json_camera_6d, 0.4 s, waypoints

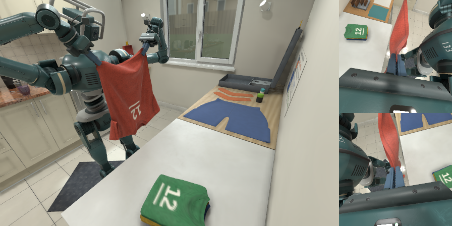R -316 -222 664, 37 43 82, 83 25 -50, 3. L -154 -342 866, -38 91 -17, -82 -25 51, 3. Base. Camera 1460, -3 -87 -49
{"right": {"position": [-0.316, -0.222, 0.664], "rotation": [0.423, -0.867, 0.263, 0.826, 0.250, -0.505], "gripper": 0.003}, "left": {"position": [-0.154, -0.342, 0.866], "rotation": [-0.422, -0.332, -0.843, -0.823, -0.250, 0.511], "gripper": 0.003}, "base": [0.000, 0.000, 0.000]}

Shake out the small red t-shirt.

{"right": {"position": [-0.315, -0.188, 0.683], "rotation": [0.420, -0.870, 0.260, 0.828, 0.249, -0.503], "gripper": 0.006}, "left": {"position": [-0.153, -0.308, 0.885], "rotation": [-0.423, -0.332, -0.843, -0.822, -0.251, 0.511], "gripper": 0.001}, "base": [0.000, 0.000, 0.000]}
